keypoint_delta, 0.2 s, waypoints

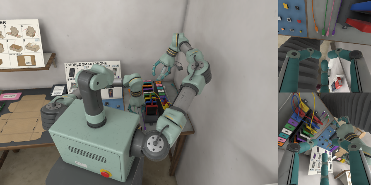R 127 637 883, -40 90 -16, -85 -43 -32, 44, tips 0 -30 147, 26 15 147, -26 15 147. L 8 845 756, 8 98 -19, 71 7 70, 18, tips 0 17 133, 15 -9 133, -15 -8 132. Base. Camera 1002, 1 66 75, 100 -2 0

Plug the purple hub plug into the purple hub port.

R493500504506503501498499498t500499500i500501500m500500500 L494501503506499504499499498t500500499i500500500m500500500 B500501501
